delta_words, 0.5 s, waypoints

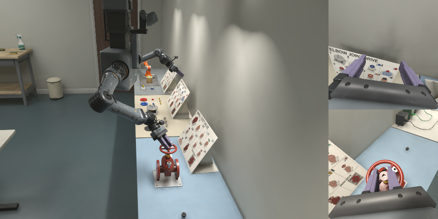R 50 813 1250, 61 65 -44, -59 0 -81, 26. L 172 647 2204, 75 64 16, 21 0 -98, 94. Base. Camera 1856, 1 42 91, 100 -3 0

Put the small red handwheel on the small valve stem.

R right 1 down 11 tipaway 0 close 26 L right 0
